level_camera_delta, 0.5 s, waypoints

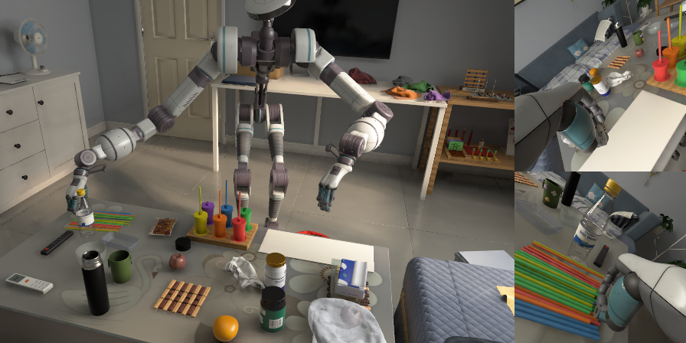R -784 936 1569, -2 100 -7, -20 -7 -98, 0, tips 24 48 133, 28 68 136, 9 54 85. L 297 747 1366, 0 100 0, 60 0 80, 21, tips 21 -37 153, 30 -79 155, 6 -79 155. Camera 967, 1 41 91, 100 -3 0

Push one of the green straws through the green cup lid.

R523426497499500499500t500502499i500498499m500501497 L500500500500500500501t500500500i500500500m500500500
